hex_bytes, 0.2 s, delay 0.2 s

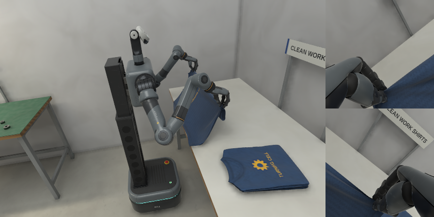R 283 585 989, 15 99 3, 98 -15 13, 0, tips 16 37 125, 24 52 125, 6 54 126, -13 48 121. L 207 583 1587, 16 99 2, -98 16 -13, 0, tips 16 -36 125, 24 -52 125, 6 -52 127, -13 -47 121. Base. Camera 1655, -5 51 86, 99 11 0

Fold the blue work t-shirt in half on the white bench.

7FF888860836802801FFF80080080080080080080080080080080080080078185A7C780381AFFF800800800800800800800800800800800800800800800
